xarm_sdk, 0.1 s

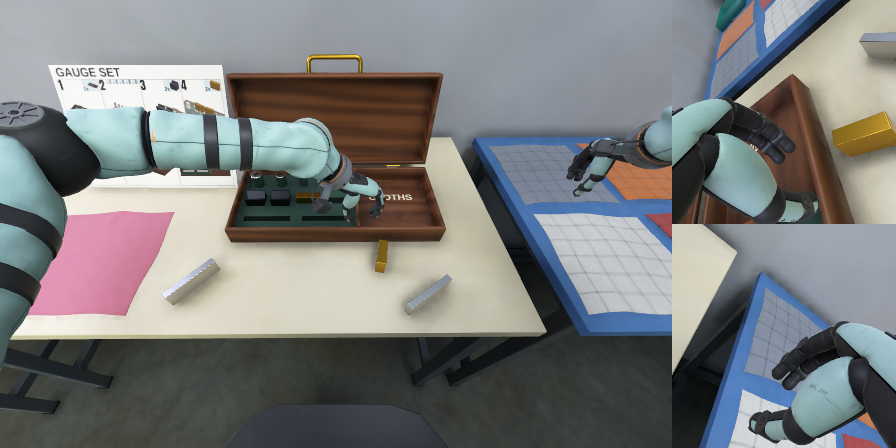R 518 -452 182, 1 0 -100, 94 -34 1, 32, tips 13 17 105, 18 62 105, 4 62 105. L 503 -55 106, 0 -2 -100, -30 95 -2, 38, tips 12 -14 104, 18 -64 106, 4 -64 106. Base. Head 0 43. Camera 144 -2 517, 63 0 -77, 0 -100 0
right.set_servo_cartesian([517.7, -452.5, 182.1, 179.7, 0.0, 70.1])
right.set_gripper_position(338)
right.move_thumb(12.9, 17.0, 105.0)
right.move_index(17.6, 61.6, 105.1)
right.move_middle(3.7, 61.7, 105.3)
left.set_servo_cartesian([503.3, -55.4, 106.5, -178.9, -0.1, -162.7])
left.set_gripper_position(400)
left.move_thumb(12.2, -13.9, 104.4)
left.move_index(18.0, -64.4, 105.6)
left.move_middle(3.9, -64.4, 105.7)
base.move(0.0, 0.0, 0.0)
head.move(-0.1, 43.0)

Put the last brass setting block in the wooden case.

right.set_servo_cartesian([517.8, -452.8, 182.0, 179.7, 0.0, 70.1])
right.set_gripper_position(340)
right.move_thumb(13.0, 16.8, 105.0)
right.move_index(17.6, 61.5, 105.1)
right.move_middle(3.8, 62.3, 105.3)
left.set_servo_cartesian([490.1, -69.4, 108.2, -179.5, 0.0, -171.2])
left.set_gripper_position(401)
left.move_thumb(12.4, -14.1, 104.8)
left.move_index(17.9, -64.8, 105.6)
left.move_middle(3.9, -64.5, 105.7)
base.move(0.0, 0.1, 0.0)
